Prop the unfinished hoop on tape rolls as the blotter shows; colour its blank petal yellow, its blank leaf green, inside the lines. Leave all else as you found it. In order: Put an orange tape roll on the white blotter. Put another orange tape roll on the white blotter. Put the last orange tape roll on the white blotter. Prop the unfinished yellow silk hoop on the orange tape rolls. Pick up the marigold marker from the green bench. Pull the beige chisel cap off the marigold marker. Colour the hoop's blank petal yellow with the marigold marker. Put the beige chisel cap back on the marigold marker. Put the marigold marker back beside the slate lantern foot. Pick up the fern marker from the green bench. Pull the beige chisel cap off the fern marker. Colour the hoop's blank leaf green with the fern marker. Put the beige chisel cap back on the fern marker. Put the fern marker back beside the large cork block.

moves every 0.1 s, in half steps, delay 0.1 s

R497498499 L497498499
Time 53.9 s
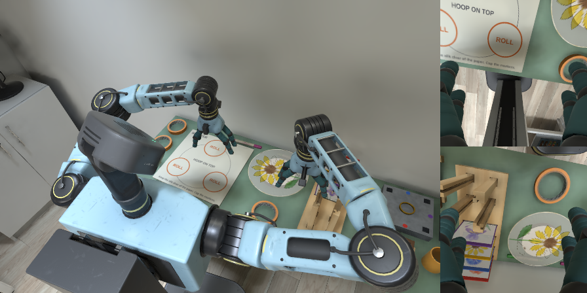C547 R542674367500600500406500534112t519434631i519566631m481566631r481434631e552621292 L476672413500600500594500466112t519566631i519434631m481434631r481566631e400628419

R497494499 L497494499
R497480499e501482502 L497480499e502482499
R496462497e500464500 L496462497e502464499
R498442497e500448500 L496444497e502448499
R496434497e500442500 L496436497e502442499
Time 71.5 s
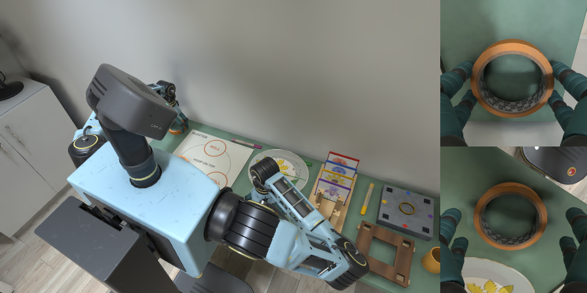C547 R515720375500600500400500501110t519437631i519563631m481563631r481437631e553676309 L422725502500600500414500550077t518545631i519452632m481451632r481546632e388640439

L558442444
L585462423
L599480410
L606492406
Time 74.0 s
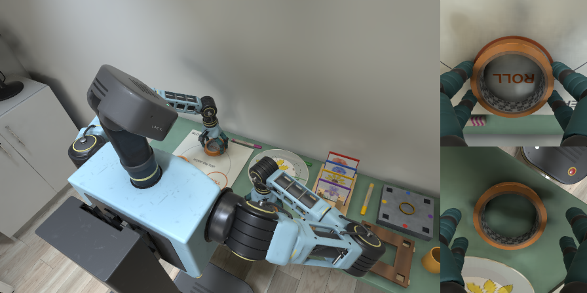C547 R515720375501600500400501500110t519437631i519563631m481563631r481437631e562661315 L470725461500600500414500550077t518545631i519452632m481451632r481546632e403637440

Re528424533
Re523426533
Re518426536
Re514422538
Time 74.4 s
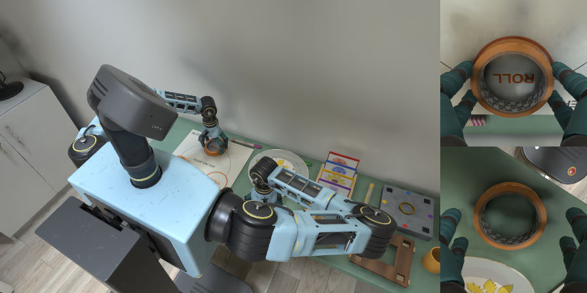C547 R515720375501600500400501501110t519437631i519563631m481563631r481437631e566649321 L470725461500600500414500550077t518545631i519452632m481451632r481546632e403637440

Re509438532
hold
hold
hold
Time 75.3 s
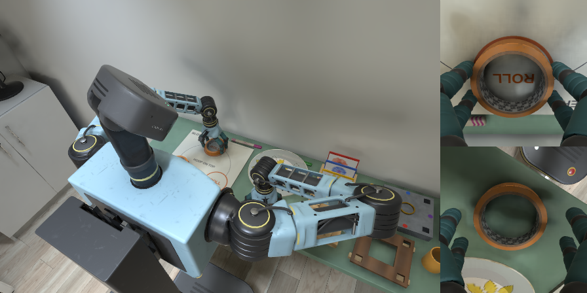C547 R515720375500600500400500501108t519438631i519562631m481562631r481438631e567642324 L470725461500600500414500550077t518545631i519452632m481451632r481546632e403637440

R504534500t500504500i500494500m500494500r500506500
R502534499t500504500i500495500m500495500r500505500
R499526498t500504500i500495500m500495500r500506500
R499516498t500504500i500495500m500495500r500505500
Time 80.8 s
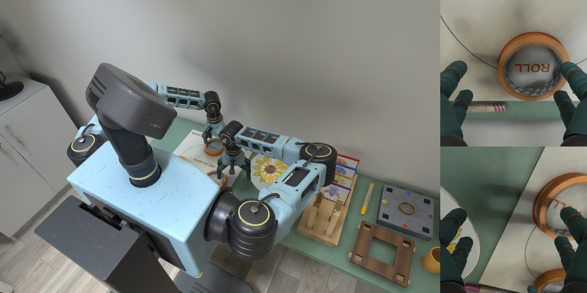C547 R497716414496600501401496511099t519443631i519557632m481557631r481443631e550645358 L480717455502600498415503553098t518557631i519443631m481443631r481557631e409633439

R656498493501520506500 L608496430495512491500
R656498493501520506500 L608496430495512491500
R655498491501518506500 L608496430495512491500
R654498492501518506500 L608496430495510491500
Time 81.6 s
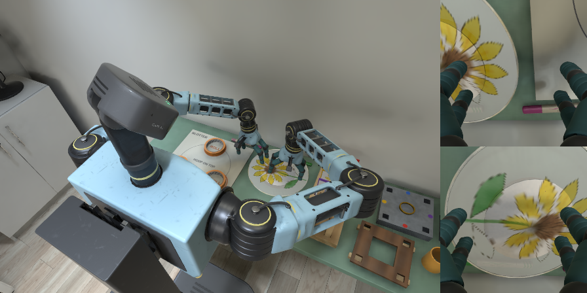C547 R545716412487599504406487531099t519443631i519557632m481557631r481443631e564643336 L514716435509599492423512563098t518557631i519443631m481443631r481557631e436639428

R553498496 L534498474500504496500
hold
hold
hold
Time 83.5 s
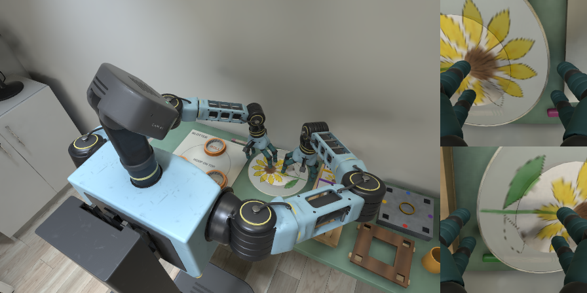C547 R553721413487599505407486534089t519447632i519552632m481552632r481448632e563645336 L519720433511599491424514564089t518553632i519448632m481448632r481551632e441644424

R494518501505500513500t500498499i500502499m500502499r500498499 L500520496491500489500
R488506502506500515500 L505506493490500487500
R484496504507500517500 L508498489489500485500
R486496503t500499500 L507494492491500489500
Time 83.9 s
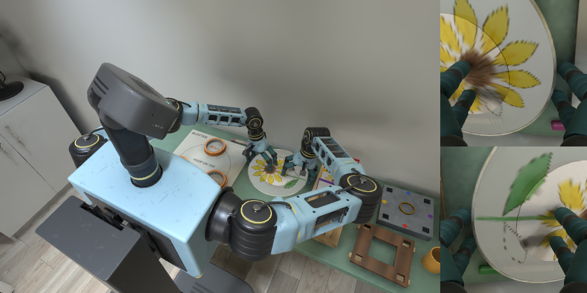C547 R552724414480598507408479533090t519446631i519553631m481552631r481447631e563648336 L520724432517598486425521563092t518554631i519446631m481446632r481554632e439646424

hold
Rm500501500 Lt500498501r500498500
Rt500503501r500503501 Lt500497501r500497500
Lt500496501r500496500
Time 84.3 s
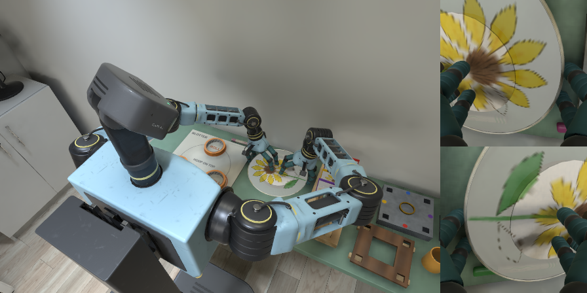C547 R551724414476597509409475533094t519443631i519553631m481554631r481443630e563648335 L521724431520597484426526562095t518557630i519446631m481446632r481557630e438646425

Rt500504501r500504501 Lt500495501r500495500
R493486499r500505501 L498486497
R493464499t500505501 L498466497t500494501r500495501
R475448505r500506501 L482450501r500495501
R445446512t500506501r500506501 L451446507r500495501
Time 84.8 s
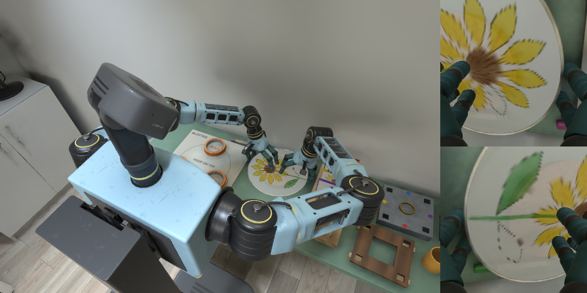C547 R550720414477597509409475533094t519444631i519554631m481554631r481444631e563646335 L521720432520597484426526562093t519556631i519446631m481446632r481555630e437644426

R413458521t500506501r500507502 L419458515t500494502r500495502
R389474528t500507501 L395474522r500494502
R377488530e483498546 L384488526
R372494530r500507501 L381496525t500493501e394480541
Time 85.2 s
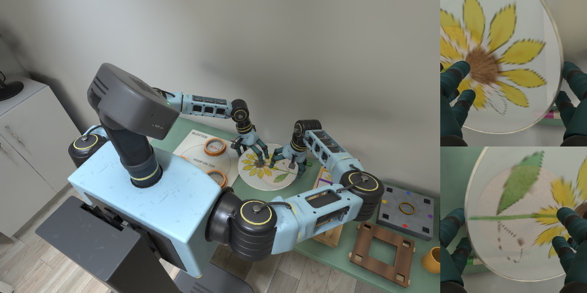C547 R536715417477597509409475534093t519445631i519554631m481554631r481445631e562645339 L506715435520597484426526562093t519555631i519446631m481446632r481555631e422639435

R372498530t500507501r500507501 L380498524t500495501i500505501m500503500r500493501
R372498528 L380498524t500492501i500512501m500510501r500488501
R372498530r500507501 L380498524t500488501i500518501m500517501r500481501
R370498529r500507501 L378498525t500490501i500513501m500512501r500484502
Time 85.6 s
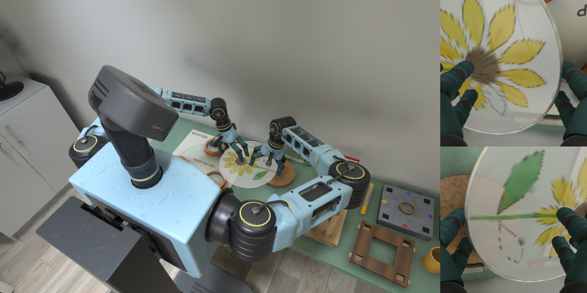C547 R517715422477597508409476534092t519445631i519554631m481554631r481445631e558646347 L487715439521597484426526562082t519554631i519456632m481454632r481553631e404636440

R370498529 L380498524t500494501i500503500m500503500r500490501
R370498529t499508502r500508501 L380498524t500498501i500495500m500495500r500495501
R371498531 L383498524t500500501i500492500m500492500r500498501
R371498531t499508502r500508501 L383498524i500492499m500492499r500498500
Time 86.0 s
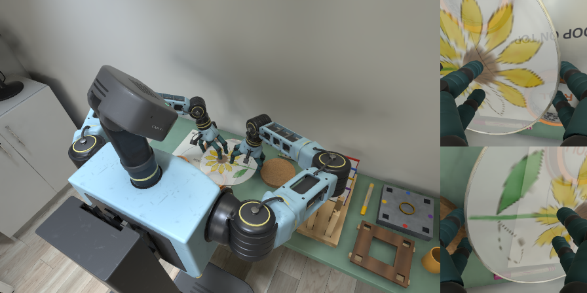C547 R498715426477597508409476533092t519445631i519554631m481554631r481446631e550647357 L468715444521597484426526562081t519554631i519457632m481455633r481553631e386635439

R372498530 L383500524t500499500i500493499m500493499r500498500
R372498528 L383502524m500495499
R387510524 L396512519i500498500m500498500r500495501
R416528517 L423530514t499495501r500493501
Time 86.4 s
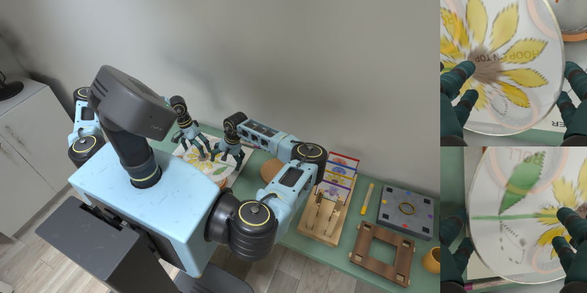C547 R479716431477597508409476533091t518447632i519554631m481554631r481447631e539649367 L449715448521596484426526562091t519558631i519451632m481449632r481557630e370635434

R449540510 L456542507t499494501i500501500m500502500
R475540505 L482540501t500493501i500503500m500503500r500491502
R489528501t500506500r500505501 L496528497m500504500r500490502
R493516499 Lt500494501i500501500m500501500r500492501
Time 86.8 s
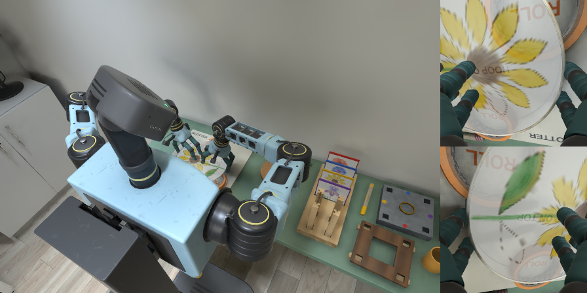C547 R473722432477597508409475533091t518447632i519554631m481554631r481447631e533652369 L443722450520597484426526562088t519557631i519453632m481451632r481556631e367637432

L503506494t500496501i500499500m500498500r500494501
Rt500505501r500505501 Li500497500m500497500r500496501
Lt500497501m500496500
L504500495t499497501i500497500r500496501
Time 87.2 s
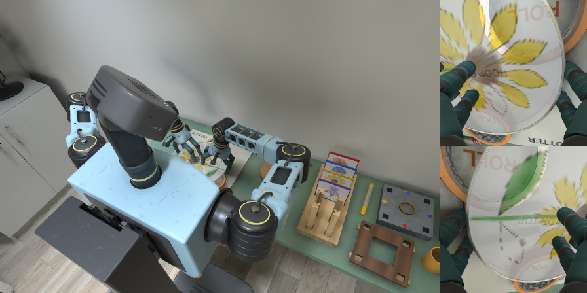C547 R473722432477597508409475533091t519447631i519554631m481554631r481447631e533653369 L443722450520597484426526562090t519557631i519451632m481449632r481556630e367637433

R499498498e499494503 L503500496t499497501i500497500m500497500r501496501e507494501
R507498496500500500500 L497500502501500502500t500495501i500501500m500501500r501494501
R514496492501500497500t500504501r500504501 L489498509502500503500t500492502i500506501m500506501r501489502
R517490490499500494500 L487490510505500504500t500489502i500511501m500511501r501485502
R517478490497500490500 L487478510507500508500t500493501i500508501m500508501r501489502
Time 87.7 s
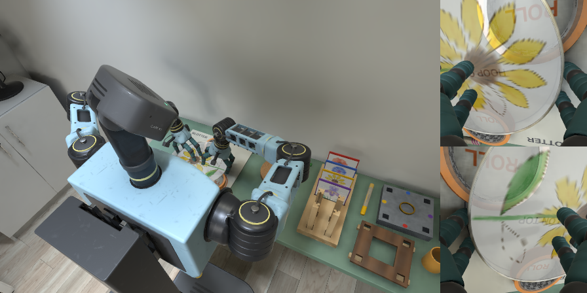C547 R474722432477597508409476533088t519449632i519554631m481554631r481449632e534651369 L442722451519597484426525562084t519553632i519452632m481451632r481551631e367636433

R512456493494500485500t500499500r500498500 L491456505511500512500i500501500m500503500r500496501
R509434495492500482500t500496499r500496499 L492434502513500515500t500506498i500489498m500490498r500509498
R506422494494500481500 L494422501514500517500r500510498
R506422494494500481500 L494422501513500515500t500505499i500491499
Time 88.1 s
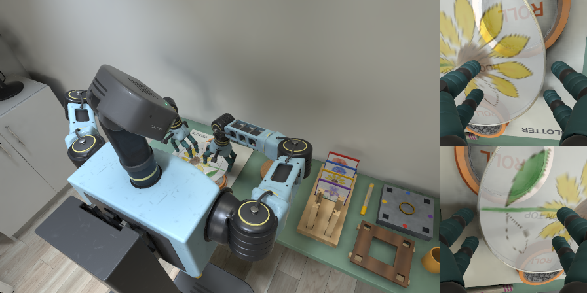C547 R476715431485599506407484534089t519448632i519554631m481554631r481448632e533646371 L440716452513599490425517564082t519551632i519453632m481452632r481548632e366633432

R504442495 L497444502509500511500
Rt500499500 L498468501
Lr500501500
L501496497
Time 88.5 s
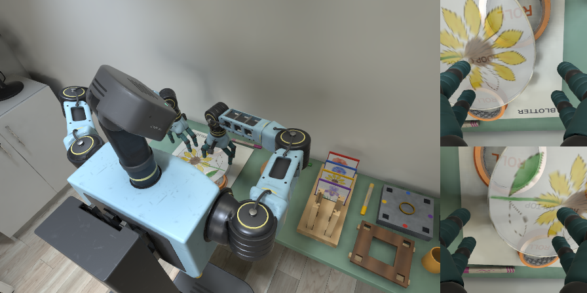C547 R477707431492600504407491534091t519446631i519554631m481554631r481446631e532641372 L439707453507600494424509564092t519554631i519446631m481446631r481554631e366631432

hold
hold
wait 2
R504500495
L503498496
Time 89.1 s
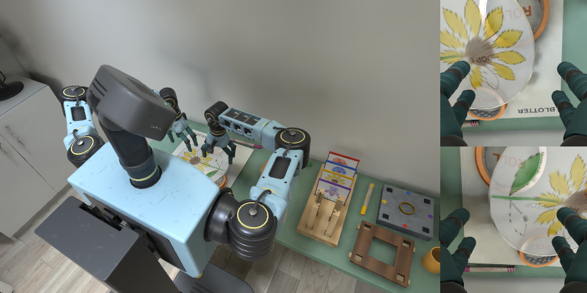C547 R477707431492600503406491534092t519446631i519554631m481554631r481446631e532641372 L439707453507600494424509564092t519554631i519446631m481446631r481554631e366631432

hold
hold
hold
hold
B498500504
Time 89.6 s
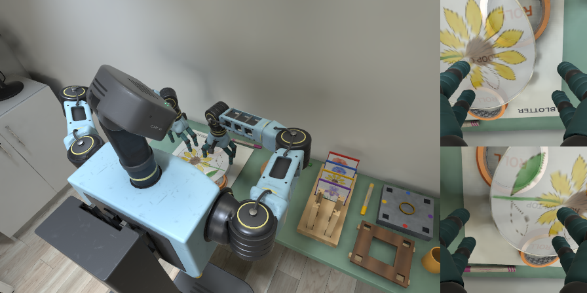C547 R477707430492600503406491534092t519446631i519554631m481554631r481446631e533641372 L439707453507600494424509564092t519554631i519446631m481446631r481554631e366631432

B493498517
B486496535
B480494552
B476493563
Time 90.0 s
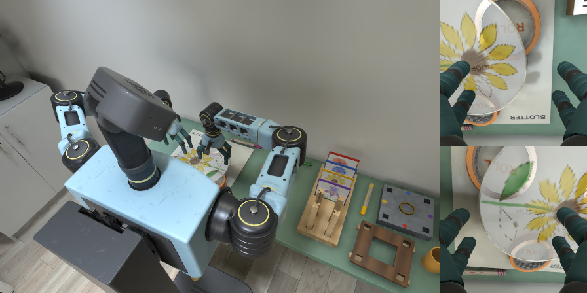C547 R467707429492600503404491526092t519446631i519554631m481554631r481446631e527641375 L428707448507600495419509557092t519554631i519446631m481446631r481554631e356630420

L497498495 B474492568
B475492565
B478493556
L504500500 B484495541
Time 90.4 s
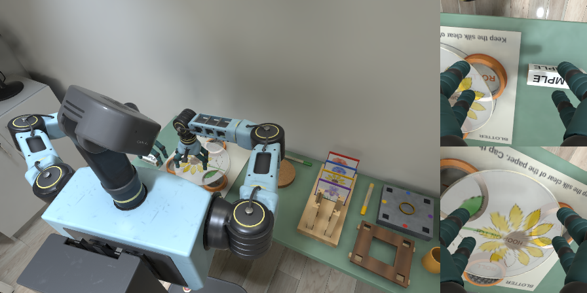C547 R446707421492600501401492508092t519446631i519554631m481554631r481446631e515641380 L404707432509600497410509542092t519554631i519446631m481446631r481554631e338631393

B491498523
hold
hold
hold
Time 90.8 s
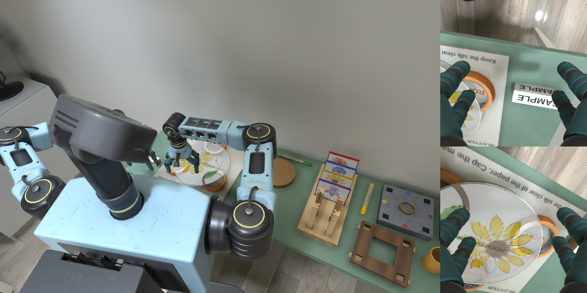C547 R442707419491600501400491505092t519446631i519554631m481554631r481446631e512641380 L399707429509600497408509538092t519554631i519446631m481446631r481554631e335631387

hold
hold
hold
hold
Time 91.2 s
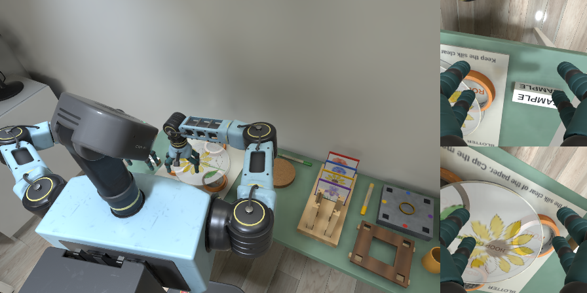C547 R442707419491600501400491504092t519446631i519554631m481554631r481446631e512641380 L399707429509600497408509538092t519554631i519446631m481446631r481554631e335631387

hold
R529496491500502500500t500507500i500493500m500493500r500507500 L508494498503514496500t500492500i500507500m500508500r500492500
R561490482500504500500t500512500i500488500m500488500r500512500 L517488497505528493500t500488500i500511500m500512500r500487500
R602484473499508498500t500512500m500488500r500512500 L526482497509546488500t500488500i500511500m500512500r500487500
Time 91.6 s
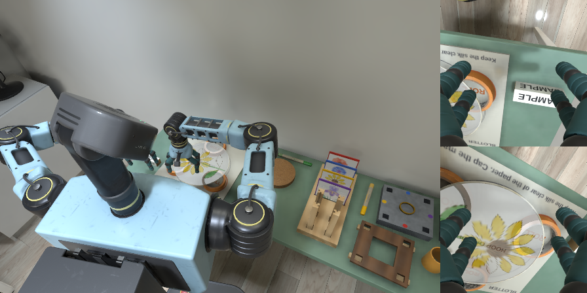C547 R445706418492600501401491505080t519452631i519548631m481549631r481451631e516641380 L400706429510599497410510543080t519547631i519451631m481452631r481548631e335631387

R627480465499510498500t500512500i500489500m500488500r500512500 L535476497512560484500t500488500i500511500m500512500r500488500
R644480463499512498500t500512500i500489500m500488500r500512500 L537474497514568483500t500488500i500511500m500512500r500488500
R650478462499512498500t500512500i500488500m500488500r500512500 L538474499515572482500t500490500i500511500m500512500r500489500
R652478461498512497500t500512500i500488500m500488500r500512500 L538474499517572481500t500495500i500505500m500505500r500495500
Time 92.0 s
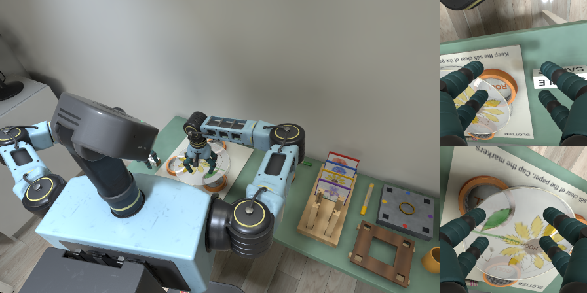C547 R466704414492600502401492511052t519467631i519535631m481535631r481465631e535639372 L405703429518598499432513572053t519533631i519464631m481465631r481534631e335631386

R651478459496514497500t500512500i500488500m500488500r500512500 L538474499519570480500t500497500i500505500m500505500r500496500
R651480459496514497500t500508500i500488500m500488500r500512500 L538474499521570481500r500497500
R652478461498514497500t500506500i500494500m500495500r500506500 L537474497522570483500t500494499i500510499m500510499r500491499
R652478461498512497500t500504500i500494500m500495500r500505500 L539474496525570484500t500497499i500504499m500504499r500496499e503494501
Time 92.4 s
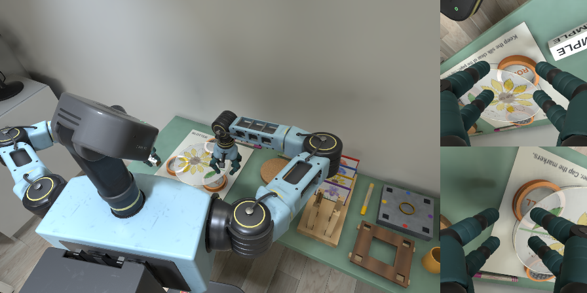C547 R490700408493600501402493519028t519479631i519523631m481522631r481478631e552636358 L412699429528596501466509593044t519529631i519469631m481471631r481529631e334631386

R652478461498512497500t500504499i500495499m500496499r500504499 L539474496525570484500t500501500i500501500m500499500r500501500
R652478461498512497500t500507498i500489497m500489497r500511497e559480393 L538474499527570483500
R651478459498512497500t500499500i500499500m500498500r500501500 L537474500529568482500
R652478461498512497500t500498501 L537474500531566482500
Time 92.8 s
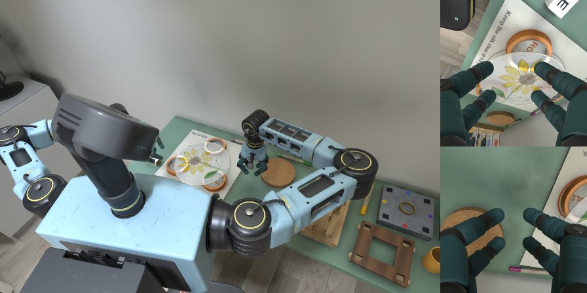C547 R514697402494600502403494525015t519484630i519515630m481516630r481485630e563634340 L418695429537593502504496600043t519530631i519471631m481471631r481530631e335630387

R651478459498514497500t500497501 L537476497534566483500i500499500
R652478461498514497500 L537474497535566485500
R652478461498514497500 L537476497535566485500
R652480461498512497500m500501500 L537474500537564484500
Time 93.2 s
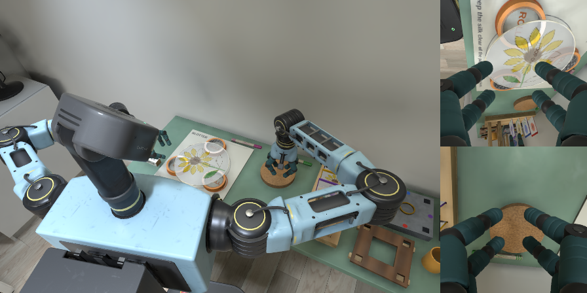C547 R538694397495600501405495532022t519481631i519519631m481518631r481481631e567633324 L424691429546589504538477589044t519530631i519470631m481470631r481530631e335631387

R652484461498512497500 L537476500539564483500
R652486461498512497500 L537474500541562484500
R652490461498512497500 L537476497542562485500
R654492460500512496500 L537474497544560484500
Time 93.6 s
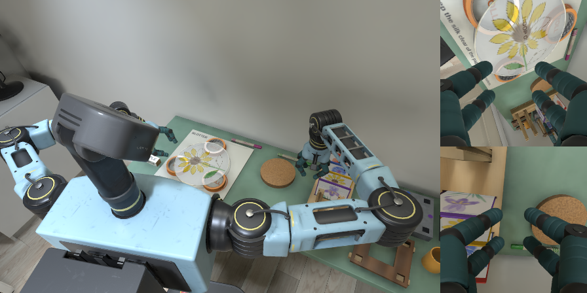C547 R562691391496600501408496538022t519481631i519519631m481519631r481481631e568632314 L431687430554584505563455564044t519530631i519470631m481470631r481530631e335632387

R654494460500514496500 L537476497544560484500e507500508
R654492460500514496500 L536476498547558485500
R654492460500514496500 L537474500547558485500
R652494461500512496500 L537474500549556486500
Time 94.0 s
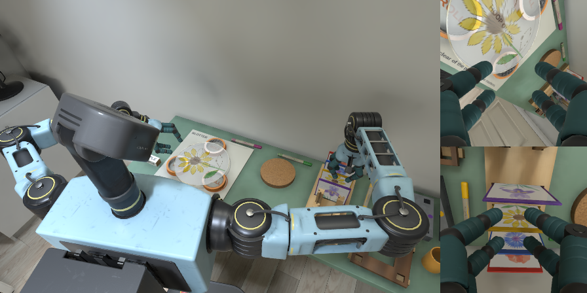C547 R587691385497600501411497545022t519481631i519519631m481519631r481481631e568632311 L437683430562578506574439527044t519530631i519470631m481470631r481530631e336632388

R646500462500512496500 L537474500551554485500
R619536470500514496500 L536476498554552486500
R582574479500514496500 L534476499552552487500
R543596490500514496500 L531480499546546488500
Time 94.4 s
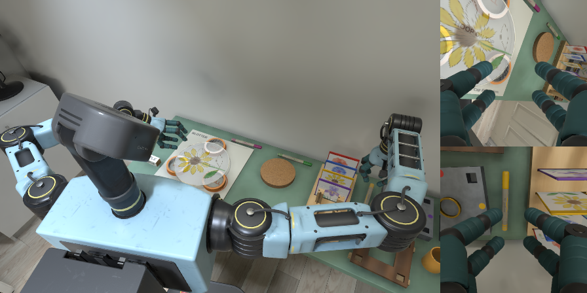C547 R607695380498600501414498551022t519481631i519519631m481519631r481481631e568633315 L444679430570571508572432487044t519530631i519470631m481470631r481530631e338634389

R515596498500510496500e500514525 L525482500540538489500
R500566500e501508518 L515488498526524493500
R496536500
hold
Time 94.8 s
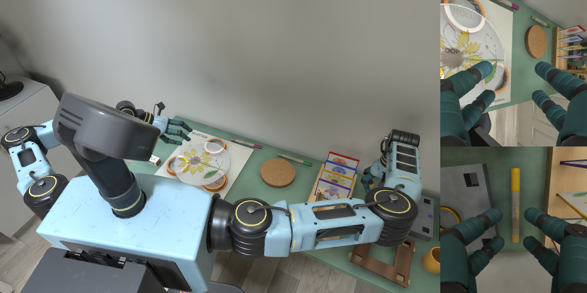C547 R609707380499600500416499555022t519481631i519519631m481519631r481481631e568635317 L447676430574567507564433463044t519530631i519470631m481470631r481530631e339635390

hold
hold
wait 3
R494496501 L493500499
hold
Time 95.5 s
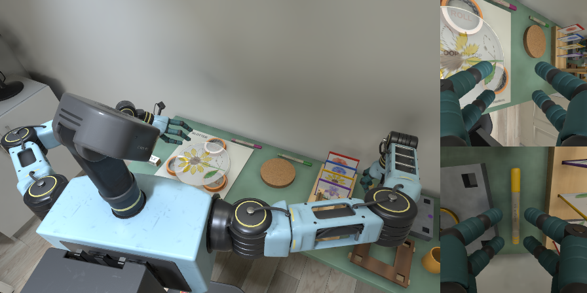C547 R609708380500600501416499555022t519481631i519519631m481519631r481481631e568635317 L447676430574567507564433463044t519530631i519470631m481470631r481530631e339635390

hold
hold
hold
R498518501i500499500r500501500
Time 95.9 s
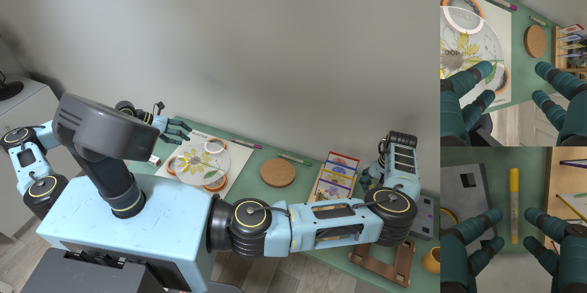C547 R609708381500600501416499555022t519481631i519519631m481519631r481481631e568635317 L447676430574567507564433463044t519530631i519470631m481470631r481530631e338635390

R498542505t500504499i500494498m500494498r500506498
R499574507t500501500i500499500m500499500r500501500
R500590512t500505499i500492498m500492498r500507498
R500588509t500499501i500501501m500501501r500499501
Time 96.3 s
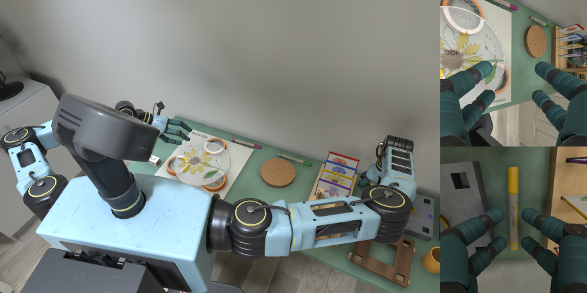C547 R609717382499600501416499555016t519483631i519516630m481516630r481484630e567638322 L447676430574567507564433463044t519530631i519470631m481470631r481530631e338635390

R500572504t500500501m500501501
R500550500
R497532499
R497516499t500500499i500501500
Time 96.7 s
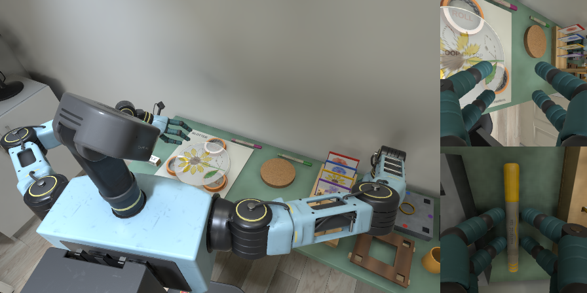C547 R609727383500600501416499555017t519483632i519517631m481516631r481484631e566642326 L447676430574567507564433463044t519530631i519470631m481470631r481530631e338635390

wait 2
R499502498
hold
R499502498
Rt500504500i500495500m500495500r500505500
R499500498
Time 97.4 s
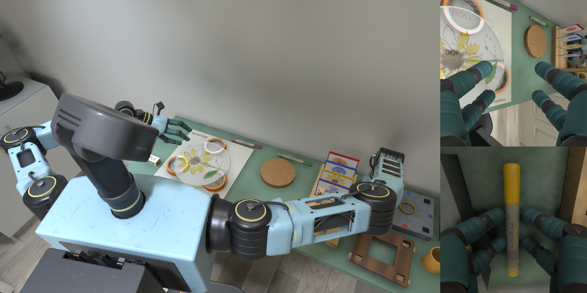C547 R609728383500600501416500555017t519483631i519517631m481517631r481483631e566642327 L447676430574567507564433463044t519530631i519470631m481470631r481530631e338635390

Rm500495500
Rt500499500i500499499m500499499r500501499
Rt500503499i500494498m500494498r500506498
R499500498t500506498i500490496m500489496r500511496
Rt500506498m500490496r500510496
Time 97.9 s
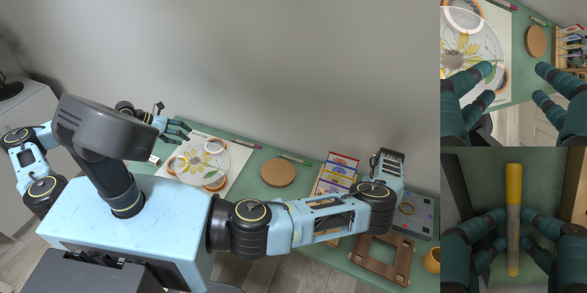C547 R609728383500600501416500555012t519486631i519514631m481513631r481486631e566642327 L447676430574567507564433463044t519530631i519470631m481470631r481530631e338635390

hold
hold
R499472498 L500502500
R498442497 L502504499
R498404497 L503506498
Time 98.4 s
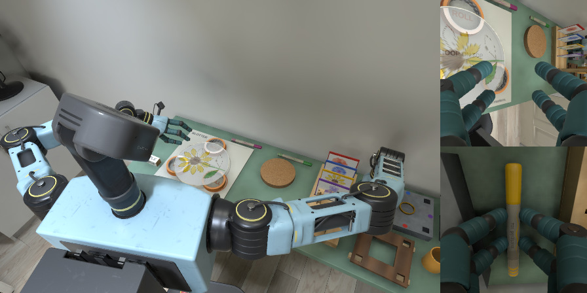C547 R609725383500600501416500555011t519487631i519513631m481513631r481486631e567641325 L447677431574567507564433463044t519530631i519470631m481470631r481530631e338635390

R496378497 L505508497
R496362497 L505508497
R494358501500496500500 L506510499
R477372508502484503500 L507510501
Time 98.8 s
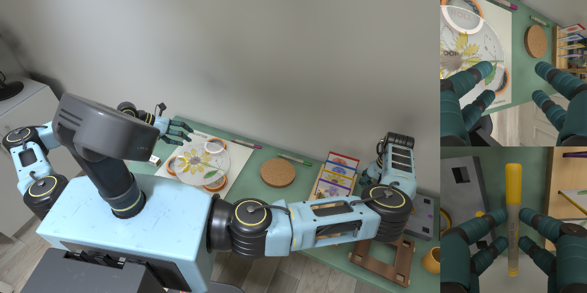C547 R609705383500600501416499555011t519487631i519513631m481513631r481486631e568635319 L448678430574567507564433463044t519530631i519470631m481470631r481530631e339636391

R455392518505468504500 L507510501
R432426529508450507500 L507508501
R416452538512436509500 L508508498
R405472544513428511500 L508508498
